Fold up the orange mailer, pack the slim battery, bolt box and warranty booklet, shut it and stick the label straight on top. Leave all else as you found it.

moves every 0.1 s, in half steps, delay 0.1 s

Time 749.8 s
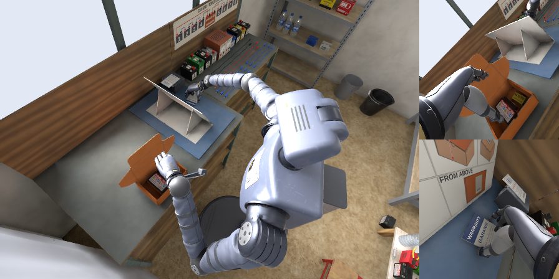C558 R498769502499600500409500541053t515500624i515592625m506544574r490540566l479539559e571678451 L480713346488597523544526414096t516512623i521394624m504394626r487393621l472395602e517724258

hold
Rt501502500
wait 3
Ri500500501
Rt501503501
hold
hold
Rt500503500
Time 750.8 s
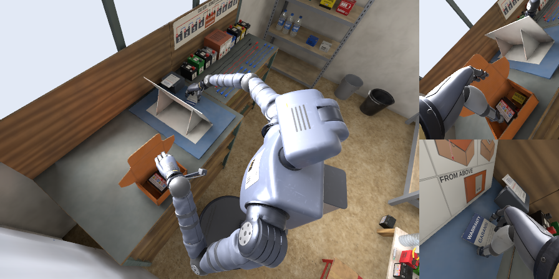C558 R498768502499600500409499541052t516501625i515592626m506544574r490540566l479539559e571678451 L480713346488597523544526414096t516512623i521394624m504394626r487393621l472395602e517724258

Rt500510500i501492500m500500498r500500499l500501499
Rt500518500i501484500m500500497r500500497l501500497
Rt500523500i501479500m500500497
Rt500519500i501484500m500500497r500500497l501501497
Rt500509500i500495500m500500497r500500497l501500497
Rt500500499i500504499m500500497
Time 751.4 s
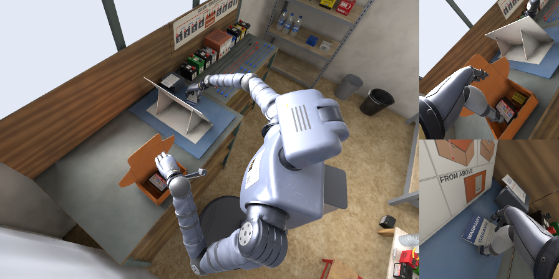C558 R498768502499600500409499541046t515504625i515587626m506544570r490540562l479540556e571678451 L480713345488597523544526414096t516512623i521394624m504394626r487393621l472395602e517724258

Rr500501498l500501499
Rm500500501r500501501l500501501
Ri500501500m500500503r500501502l500500502
Rm500500504r500500503l500499503
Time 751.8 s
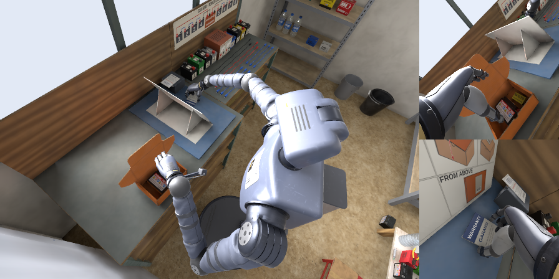C558 R498769502499600500409499541048t515503624i515590625m506544569r490541561l479540555e571678451 L480713346488597523544526414096t516512623i521394624m504394626r487393621l472395602e517724258

Rr500500503
Rm500500502l500500502
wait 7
R500510500499500498500
R500510500499500496500t501507501i501494501
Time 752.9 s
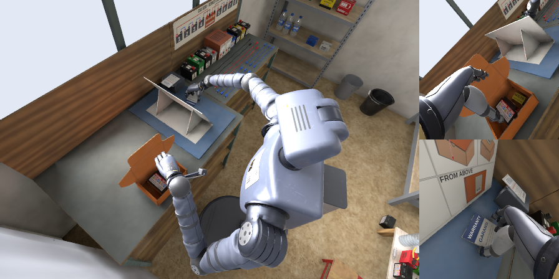C558 R498769502499600500409499541048t515503624i515590625m506544573r490541564l479540558e571678451 L480713346488597523544526414096t516512623i521394624m504394626r487393621l472395602e517724258

Rt501508501m500500499r500500499l500500499
R500512500t501507500i501493501m500500498
R500516500i500493500r500500498
R499518498l500500499
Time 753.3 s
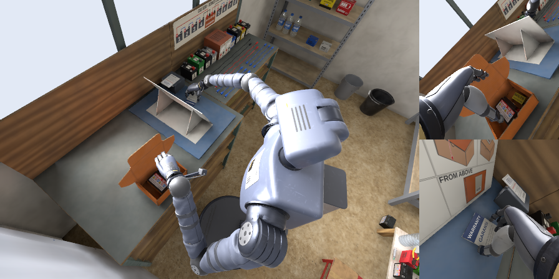C558 R498768502499600500409499541046t516505624i515589626m506544571r491541564l479540557e571679450 L480713345488597523544526414096t516512623i521394624m504394626r487393621l472395602e517724258

R501522498
R502526499
R502530499t500508500
R503532497
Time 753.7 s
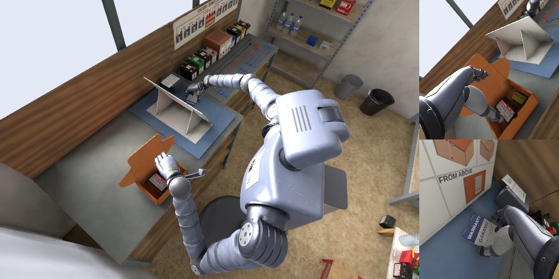C558 R497769502499600500409499541047t515504624i515588625m506544571r491541562l478540557e570680450 L480713345488596523544526414096t516512623i521394624m504394626r487393621l472395602e518724258

R503536497
hold
hold
R502538499
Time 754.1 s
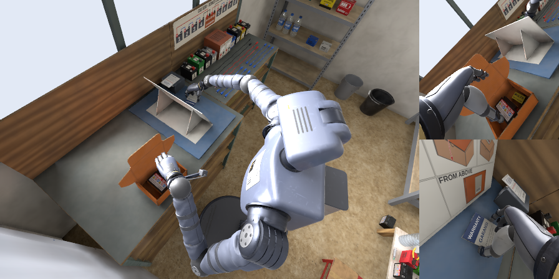C558 R497769502499600500409499542047t515504623i515588625m506544571r491541562l478540557e569680450 L480713345488596524544526414096t516512623i521394624m504394626r487393621l472395602e518724258

hold
hold
hold
hold
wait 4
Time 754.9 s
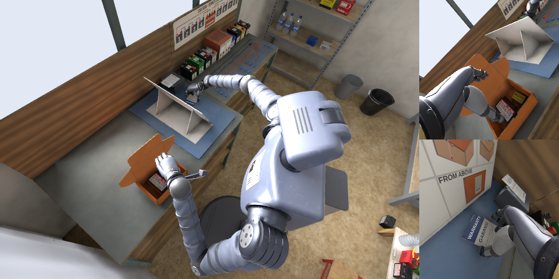C558 R497769502499600500409499542047t515504623i515588625m506544571r491541562l478540557e569680449 L480712345488596524544526414096t516512623i521394624m504394626r487393621l472395602e518724258

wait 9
R504532499
R504526499
R502520499
R502516499
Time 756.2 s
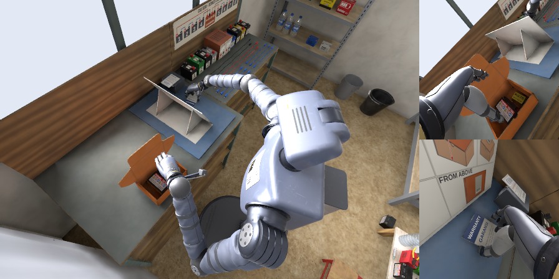C558 R497769502499600500409499541047t515504623i515588625m506544571r491541562l478540557e570679450 L480713345488597523544526414096t516512623i521394624m504394626r487393621l472395602e517724258

R502512499
R502510499
R502508499
R502506499
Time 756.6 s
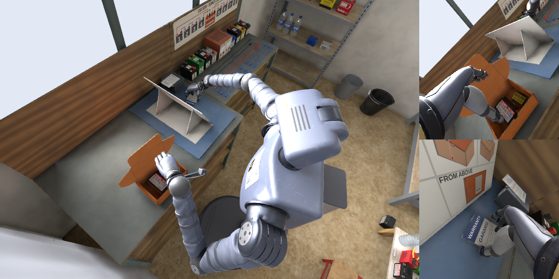C558 R498768502499600500409499541046t515505624i515589625m506544571r491541562l478540557e571678451 L480713346488597523544526414096t516512623i521394624m504394626r487393621l472395602e517724258

R502504499
R502502499
R502500499
R500496500
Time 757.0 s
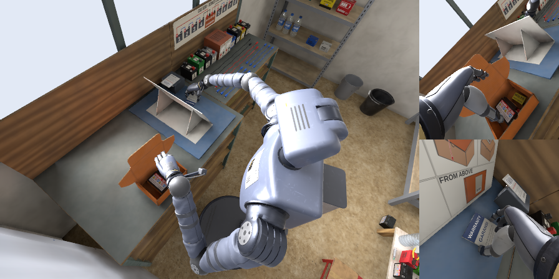C558 R498768502500600499409500541045t515506624i515589625m506544571r491541562l478540557e571678451 L480713346488597523544526414096t516512623i521394624m504394626r487393621l472395602e517724258

R500494500
R502494499
R502496499t500503499m500500499
R500494500t500503499i500497500r499500499l501500499
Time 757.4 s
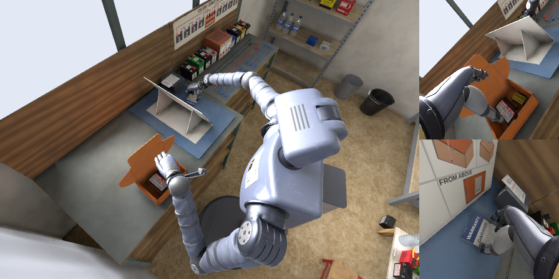C558 R498767502500600499409501541036t515512623i515583626m506544570r491541562l478540557e572676451 L480713346488597523544526414096t516512623i521394624m504394626r487393621l472395602e517724258

Rt501504499i501496500m500500499
Rt500493498i500505495m500500504r500500504l500499503
Rt501498492i501497482
Rt500502485m500500504r500500504l500500503
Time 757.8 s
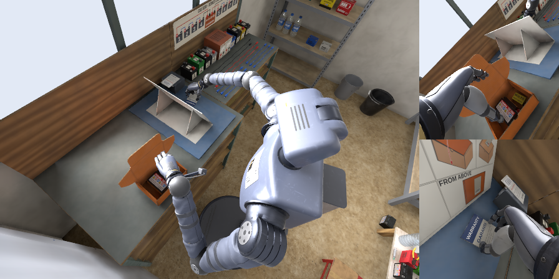C558 R498766502500600499409501541037t516511621i516581620m506543573r490540565l478539559e572676452 L480713346488597523544526414096t516512623i521394624m504394626r487393621l472395602e517724258

Rt501506486i501495488
Rt499505497i500498500m500500499r500500499
Rt500499498i500500499m500500501r500499500
Rt499501499i500496498m499500500
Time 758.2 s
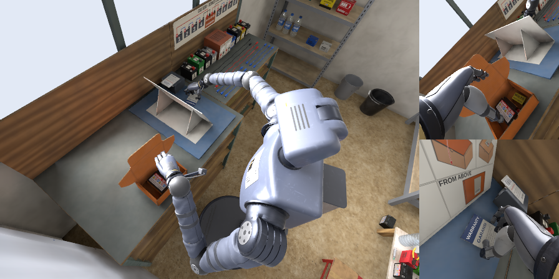C558 R498766502500600499409501541028t516517610i516576610m506543574r490540566l479539559e572676452 L480713346488597523544526414096t516512623i521394624m504394626r487393621l472395602e517724258

Rt500508496i501491495m500500498r500500498l500500498
Rt500501498i500500499m500501500r500501500l501500500
Rt500502499i500499500m501500500r500501500
Rt500497500i499505502m500500502r500500501l500500501
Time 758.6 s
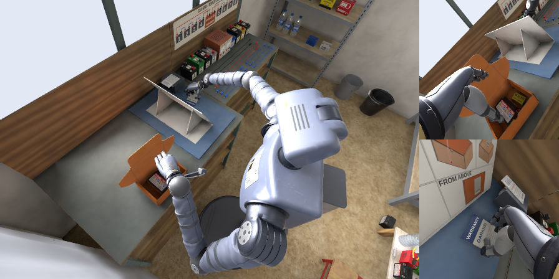C558 R498766502500600499409501541024t516519607i517573606m506544574r490541565l479539559e572676452 L480713346488597523544526414096t516512623i521394624m504394626r487393621l472395602e517724258

hold
hold
hold
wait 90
R498486494500502500500t500502499i500497500
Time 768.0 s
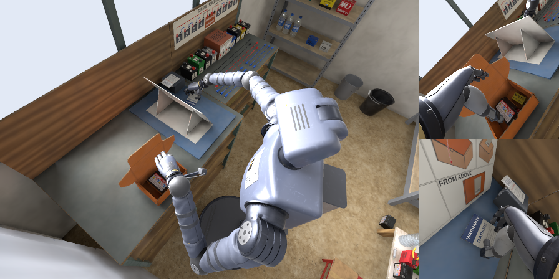C558 R498767502500600499409501541026t516518607i516575608m506544575r490540566l478539559e572676452 L480713346488597523544526414096t516512623i521394624m504394626r487393621l472395602e517724258

R494476485498506501500t500503499i500497499m500500499
R488486472497514503500t501509498i501492498m500500497r500500498l501500498
R484502457495518504500t500501500i500498500m500500499r499500500l501500500
R483508455495518504500t501506498i501493498m500500498r500500499l500500499
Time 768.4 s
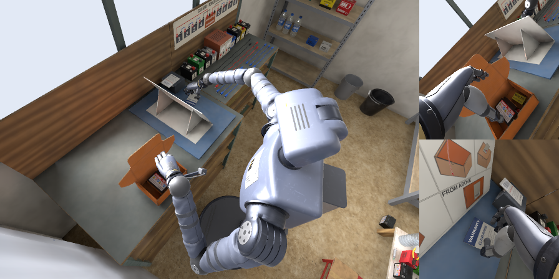C558 R496764498499600498412500547019t516523606i517570606m506544573r490540565l479539559e573670454 L480713346488597523544526414096t516512623i521394624m504394626r487393621l472395602e517724258

R482508459495518504500t500498501i499502501m500500502r500500501l500500501
R484510465495514504500i500502501
R488514472496510501500r500500501
R493512481
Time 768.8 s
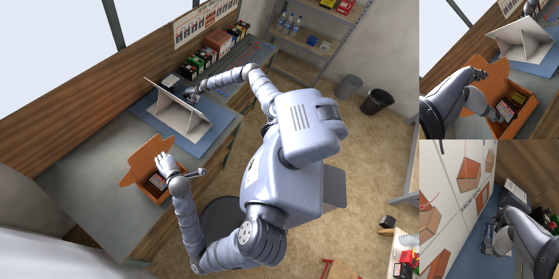C558 R492766489496600495418500557019t516523606i517571607m506544574r490540566l479539559e569666454 L480713346488597523544526414096t516512623i521394624m504394626r487393621l472395602e517724258

hold
hold
R500500500
hold
hold
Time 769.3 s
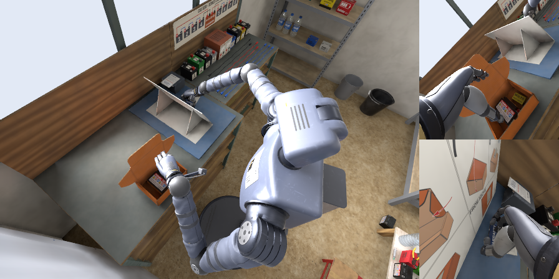C558 R491767488496600494418500558020t516522607i517571608m506544575r490540566l479539559e568666454 L480713346488597523544526414096t516512623i521394624m504394626r487393621l472395602e517724258

hold
R501500502
hold
hold
hold
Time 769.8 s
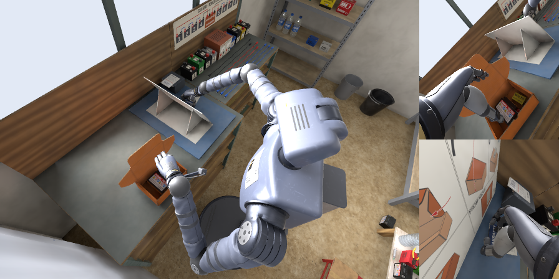C558 R492767488496600494418500558020t516522607i517571608m506544575r490540566l479539559e568666454 L480713346488597523544526414096t516512623i521394624m504394626r487393621l472395602e517724258

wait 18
R499512498501500502500
R499524496503500503500
R499526498
R500518500501500502500
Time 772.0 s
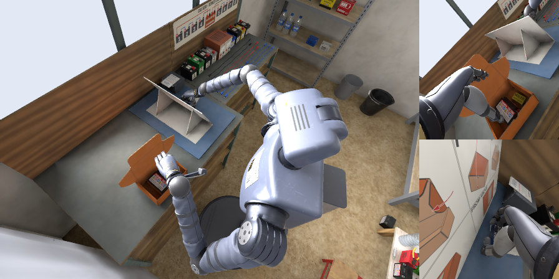C558 R491771488495600495418499558020t516522607i517571608m506544575r490540566l479539559e567669453 L480713346488597523544526414096t516512623i521394624m504394626r487393621l472395602e517724258

R504512505
R506506513
R507500519502500499500e502506499
R511500524504500499500e508508500
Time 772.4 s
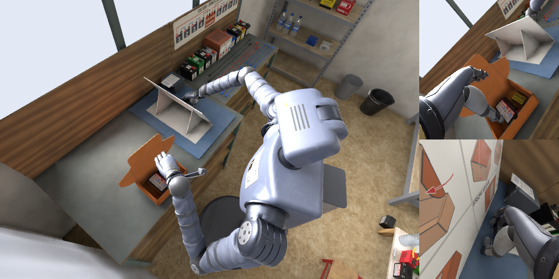C558 R492773489494600496418498558020t517522606i517571608m506544575r490540566l479539559e566671452 L480713346488597523544526414096t516512623i521394624m504394626r487393621l472395602e517724258

R516500529505500496500
R517500533507502494500
R515500533509502493500
R514500534509500495500
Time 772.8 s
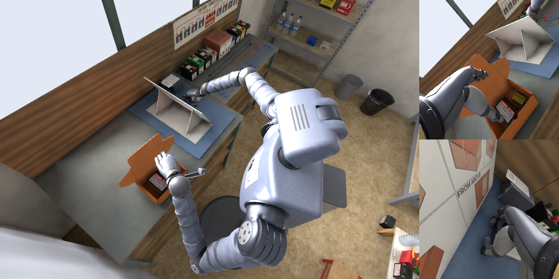C558 R496773496498600500419498559020t516522607i517571608m506544575r490540566l479539559e567672452 L480713346488597523544526414096t516512623i521394624m504394626r487393621l472395602e517724258

R515500531507500496500
R514500529507500494500
R513500523
R508498514
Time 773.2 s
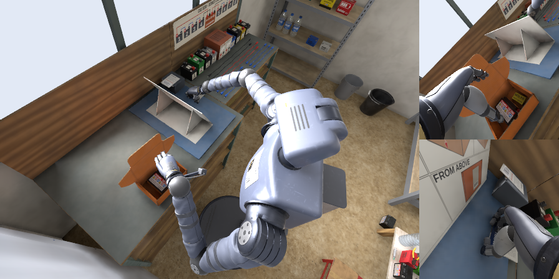C558 R499773503501600505419498558020t516522607i517571608m506544575r490540566l479539559e567674451 L480713346488597523544526414096t516512623i521394624m504394626r487393621l472395602e517724258

R504488505
R497476497
R498464499e505462511
R504460505
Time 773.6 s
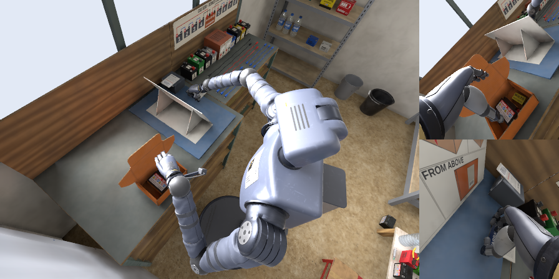C558 R499769504502600505419498558020t516522607i517571608m506544575r490540566l479539559e569669453 L480713346488597523544526414096t516512623i521394624m504394626r487393621l472395602e517725258

R503472503
hold
hold
hold
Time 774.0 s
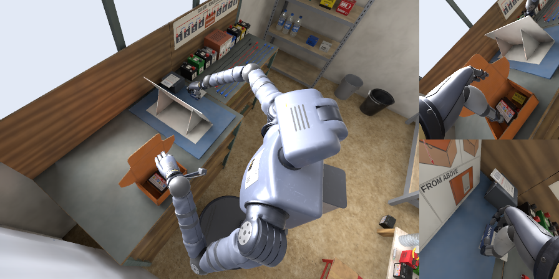C558 R500765504501600505419498558020t516522607i517571608m506544575r490540566l479539559e570667454 L480713346488597523544526414096t516512623i521394624m504394626r487393621l472395602e517725258

R500500500
hold
hold
hold
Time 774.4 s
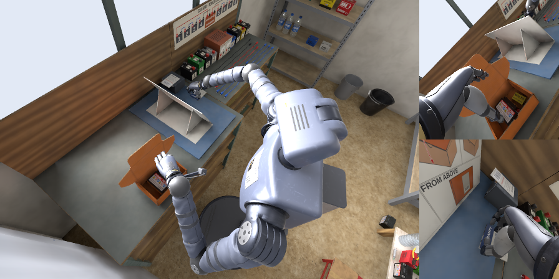C558 R500765504502600505419498558020t516522607i517571608m506544575r490540566l479539559e570667454 L480713346488597523544526414096t516512623i521394624m504394626r487393621l472395602e517725258

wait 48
Rt501499502i499503504m500500502
Rt501492511i500512513m499503517
Rt501480517i503524517m499516538
Rt501471514i504529511m500548546
Rt500474506i505521504m501559533
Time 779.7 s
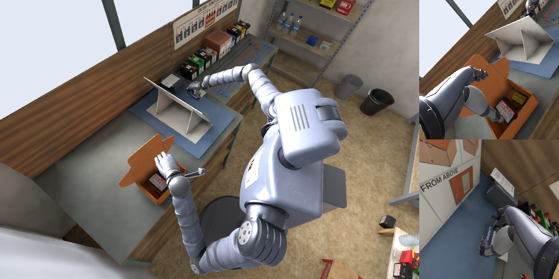C558 R500765504502600505419498558058t518504623i519596625m505559612r490540566l479539559e570667454 L480713346488597523544526414096t516512623i521394624m504394626r487393621l472395602e517725258

Rt498485501i505509500m501544514
Rt497493499i504503500m501523501
Ri502501500
hold
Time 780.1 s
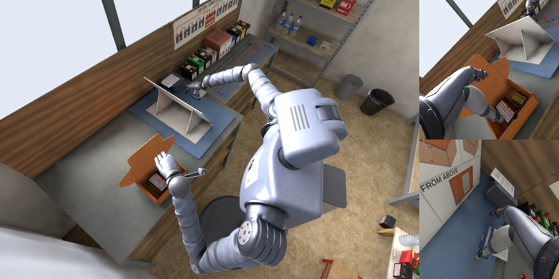C558 R500765504502600505419498558096t515488623i524605624m506605626r490540566l479539559e570667454 L480713346488597523544526414096t516512623i521394624m504394626r487393621l472395602e517725258

hold
hold
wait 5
R514498521502500499500t500505502i500497501m500499500
R530498541503498497500t500511503m500497500r500500499
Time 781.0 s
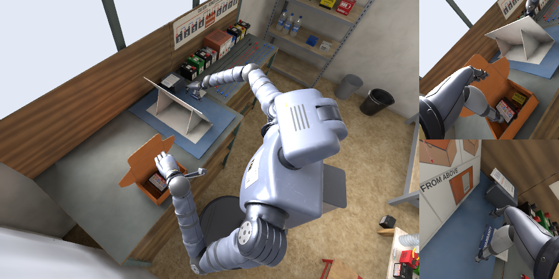C558 R501765506502600506419498558096t515488623i524605624m506606625r490540566l479539559e571667454 L480713346488597523544526414096t516512623i521394624m504394626r487393621l472395602e517725258

R537498552503498495500t500504501r500500501
R537498552503498497500t500505501i500495501m500496500r500500499
R535498550503498497500t500512502i500490502m500492501r500501498l500500498
R531498545503498495500t500502500i500499500m500498500r500501500l501500500
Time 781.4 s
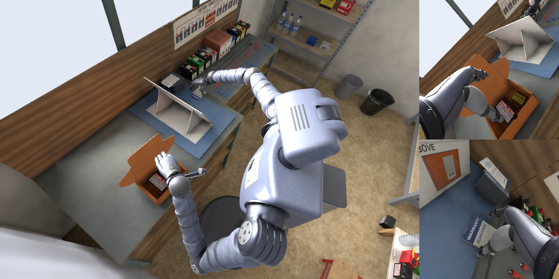C558 R509764518504600508418499557087t515497625i524598626m506601626r490540565l479539559e574673453 L480713346488597523544526414096t516512623i521394624m504394626r487393621l472395602e517725258

R520500526t500495499r500500501l500500501
R507500509
hold
hold
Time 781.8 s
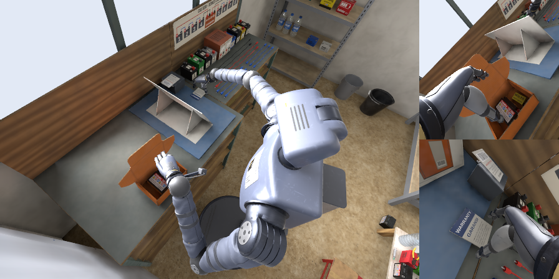C558 R512764521506599508418500557093t515492624i524601626m506601625r490540566l478539560e573676452 L480713346488597523544526414096t516512623i521394624m504394626r487393621l472395602e517725258

hold
hold
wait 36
R501510502500498500500t500502500i500499500m500499500
R503520503t500509502i500495501m500495500r500500499l501500498
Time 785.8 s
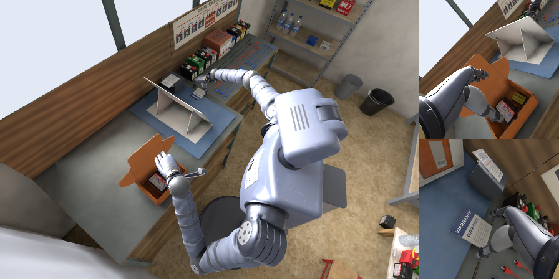C558 R512765521506599509417500556093t515493624i524601626m506601625r490540566l478539560e572677451 L480713346488597523544526414096t516512623i521394624m504394626r487393621l472395602e517725258

R502522501t500503501i500498500m500498500r499500500l501500500
R501518502t500511502i500495501m500494500r500500498l500500498
R500516500t500499500i500501500m500499500r500500501l500500501
R500512500t500506501i500497501m500496500r500500498l500500498
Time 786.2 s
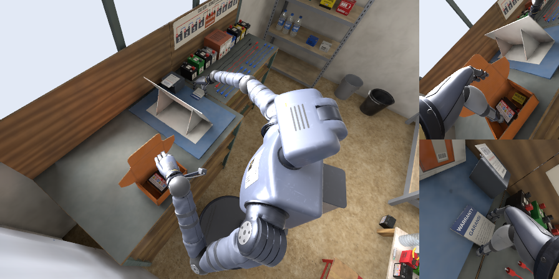C558 R512769522506599508417500556080t515501626i524596626m506596625r490540565l479539559e569682449 L480713346488597523544526414096t516512623i521394624m504394626r487393621l472395602e517725258

Rt500493498i500503499m500503500r500500501l500500501
R502502499i500502499
R500500500m500504500
hold
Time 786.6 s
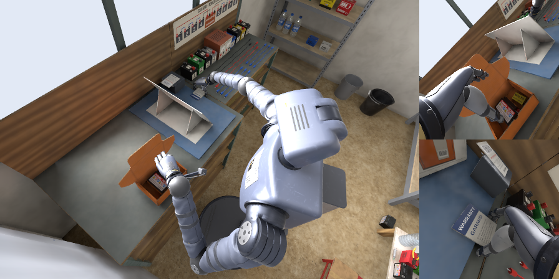C558 R512770522506599509417500556088t515495625i524599625m506598625r490540566l478539559e568683448 L480713346488597523544526414096t516512623i521394624m504394626r487393621l472395602e517725258

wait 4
Rt500501500i500499500m500499500
Rt500505500i500495500m500495500
hold
Rt500504500i500495500m500495500
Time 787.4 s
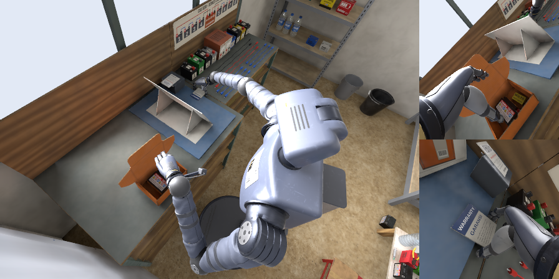C558 R512770522506599509417500556082t515498625i524595625m506595625r490540566l478539559e568683448 L480713346488597523544526414096t516512623i521394624m504394626r487393621l472395602e517725258

Rt500504500i500495500m500495500
Rt500504500i500495500m500495500
Rt500504500i500495500m500495500
Rt500504500i500495500m500495500
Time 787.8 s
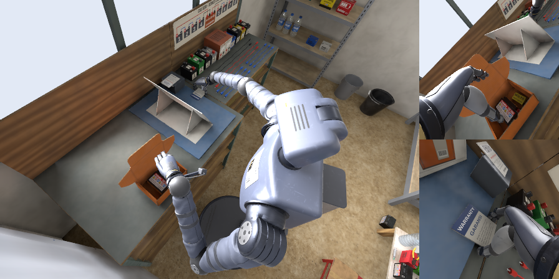C558 R512770522506599509417500556071t515502624i524588625m506589625r490540566l478539559e568683448 L480713346488597523544526414096t516512623i521394624m504394626r487393621l472395602e517725258

Rt500499500i501500500m500495500
Rt500504500i500499500m500499500
Rt500511500i499496500m500497499r500500498l501500498
Rt501518500i499493500m500495499r500500497
Rt501515500l501501497
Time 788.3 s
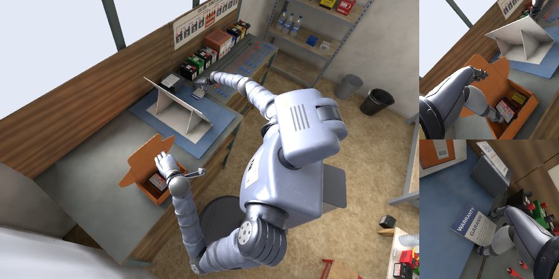C558 R512770522506599509417500556070t515504624i524588625m506589625r490540564l479539558e568683448 L480713346488597523544526414096t516512623i521394624m504394626r487393621l472395602e517725258

Rt501516500i500491500m500491499r500500497
Rr500500497l501500498
Rl500500498
Rt500516500r500500497l500500498
hold
Rr500501497l500501498
hold
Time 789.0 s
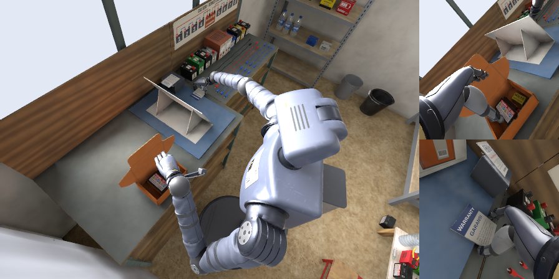C558 R512770522506599509417500556069t515504624i524588625m506588625r490541559l479540553e568683448 L480713346488597523544526414096t516512623i521394624m504394626r487393621l472395602e517725258

hold
Rm500492500r500501498l500501498
hold
hold
Rt501516500r499501499
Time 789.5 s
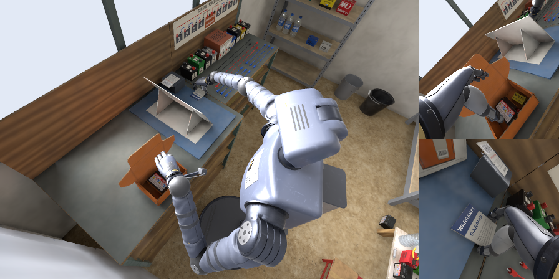C558 R512770522506599509417500556069t515504624i524588625m507588625r490542556l478542551e568683448 L480713346488597523544526414096t516512623i521394624m504394626r487393621l472395602e517725258

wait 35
Rt502516500m499492499r500501500
hold
hold
hold
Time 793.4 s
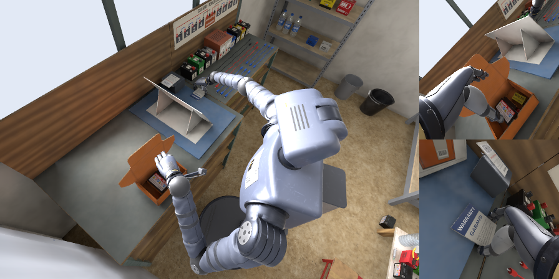C558 R512770522506599509417500556069t516504624i524588625m506588625r490543556l478542551e568683448 L480713346488597523544526414096t516512623i521394624m504394626r487393621l472395602e517725258

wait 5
Rt499516500
hold
hold
hold
hold
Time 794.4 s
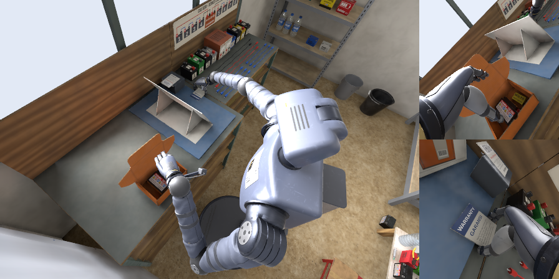C558 R512770522506599509417500556069t515504624i524587625m506588625r490543556l478542551e568683448 L480713346488597523544526414096t516512623i521394624m504394626r487393621l472395602e517725258

hold
R500488500502500499500 L482498474
R499478498 L462498446
R501468496 L455500436
R502462491 L457502435
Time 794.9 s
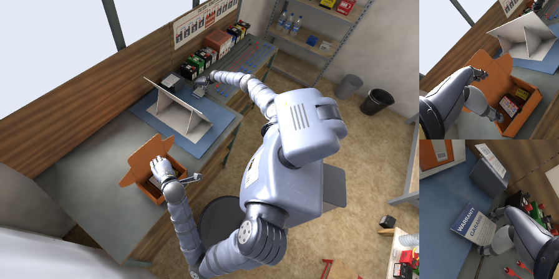C558 R512766521506599510417500556069t515504624i524587625m506588625r490543556l478542551e572678451 L473713337488597523544526414096t516512623i521394624m504394626r487393621l472395602e516722250

R504460491 L457500437
R504464493e523450514 L459498443
R503478495e511468509 L474500466
R501492498e505490503
